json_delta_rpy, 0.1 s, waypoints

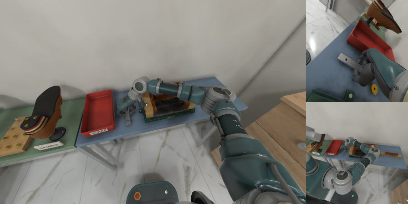R 489 102 800, 0 0 -100, -12 99 0, 9, tips 17 30 106, 19 63 109, 6 45 63, -10 43 56, -22 42 51. Base. Camera 132 -10 1299, 66 -7 -75, -11 -99 0

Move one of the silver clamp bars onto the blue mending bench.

{"arm": {"position": {"x": -0.4, "y": -0.8, "z": -4.5}, "rotation": {"roll": 0.0, "pitch": 0.1, "yaw": 0.4}, "grip": 0.00, "thumb": {"thumb_x": -0.6, "thumb_y": 2.8, "thumb_z": -2.2}, "index": {"index_x": 0.6, "index_y": -7.3, "index_z": -3.8}, "middle": {"middle_x": 0.0, "middle_y": 0.0, "middle_z": -0.1}, "ring": {"ring_x": -0.1, "ring_y": 0.2, "ring_z": -0.3}, "little": {"little_x": 0.4, "little_y": 0.0, "little_z": 0.0}}, "base": {"forward": 0.2, "left": -0.1, "turn_left": 0.0}}
